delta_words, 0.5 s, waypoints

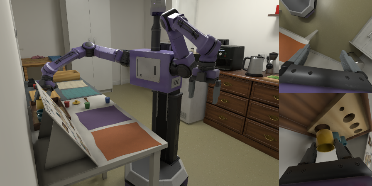R -579 405 1088, -6 77 -64, 100 -1 -10, 54. L 268 269 775, 0 100 0, 75 0 -66, 94. Base. Camera 503, 0 31 95, 100 -1 0

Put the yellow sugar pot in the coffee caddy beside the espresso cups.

R left 4 down 16 near 4 cw 1 close 10 L away 1 B500500500
